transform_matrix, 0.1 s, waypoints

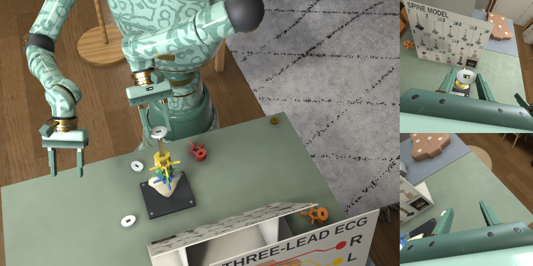R 594 -170 216, 64 9 -77, 15 -99 0, 61. L 487 67 328, 61 34 -72, 48 -87 0, 45. Base. Camera 1144 300 1218, -59 -11 -80, -19 98 0
right matrix: 0.757 0.147 0.637 0.594 0.114 -0.989 0.093 -0.170 0.643 0.002 -0.766 0.216; gripper: 0.061
left matrix: 0.626 0.484 0.611 0.487 0.345 -0.875 0.340 0.067 0.699 -0.002 -0.715 0.328; gripper: 0.045
base: 0.000 0.000 0.000

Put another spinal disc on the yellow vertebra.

right matrix: 0.756 0.151 0.637 0.594 0.118 -0.989 0.095 -0.170 0.644 0.003 -0.765 0.216
left matrix: 0.627 0.484 0.610 0.488 0.346 -0.875 0.339 0.066 0.698 -0.001 -0.716 0.319; gripper: 0.034
